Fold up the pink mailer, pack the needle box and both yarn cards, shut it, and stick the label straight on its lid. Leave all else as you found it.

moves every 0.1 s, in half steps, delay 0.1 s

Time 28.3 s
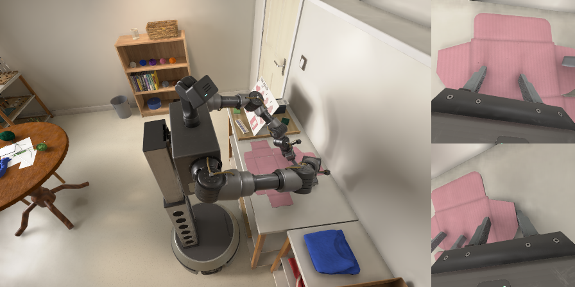C547 R632783426535590527513524404056e577688365 L620785467558582495491500400069e546690506

R499472508536500505500
R499470512546500506500
R499472514548500507492
R501480514542500506500
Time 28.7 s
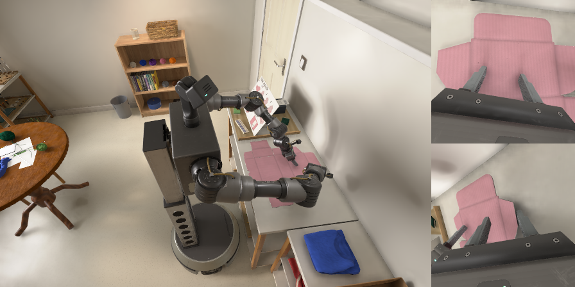C547 R632778428531581549511548413056e578689352 L620785467558582495491500400070e546690507

R501492512532500503472e493526465
R503514512518500502500
R501534510508500501476
R503536506
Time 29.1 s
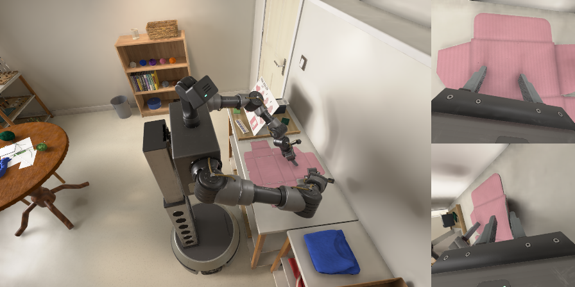C547 R632778430530572563510564423022e577694344 L620785467558582495491500400070e546690507

R504532500500500500483
R506518499
R502508502
hold
